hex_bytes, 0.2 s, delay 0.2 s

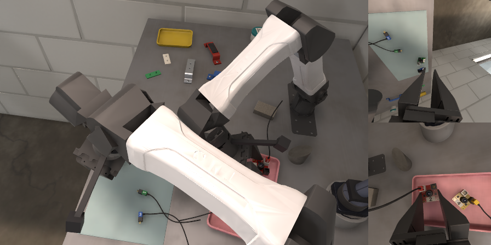R 192 611 333, 53 85 -2, -16 7 -98, 37. L -158 506 263, -27 88 40, -86 -41 32, 20. Camera 661, 2 80 60, 100 -2 0

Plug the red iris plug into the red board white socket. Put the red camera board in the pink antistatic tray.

7CA8188327E77E27F3A47800800800800800800BC9
